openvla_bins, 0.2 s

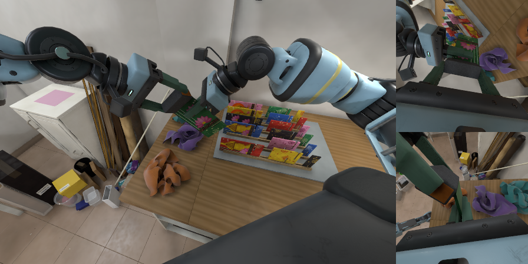R -24 -56 426, -67 47 57, 7 -73 68, 4. L -65 -84 373, 69 13 71, -67 48 57, 74. Base. Camera 506, 0 -68 -73

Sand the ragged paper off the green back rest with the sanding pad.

128 128 128 128 128 128 1 129 128 128 128 128 128 148 128 128 128
